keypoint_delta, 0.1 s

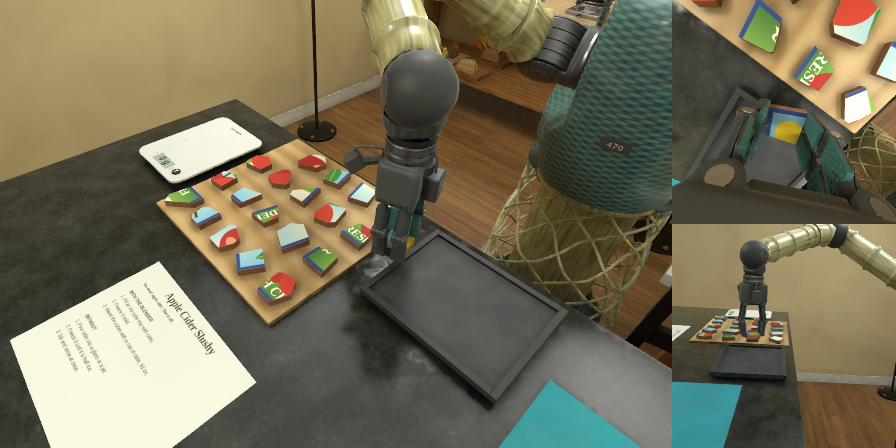R 93 436 447, -1 100 0, 48 0 88, 46. Camera 505, 0 68 73, 100 0 0

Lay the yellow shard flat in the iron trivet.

R529499451522500495480501500
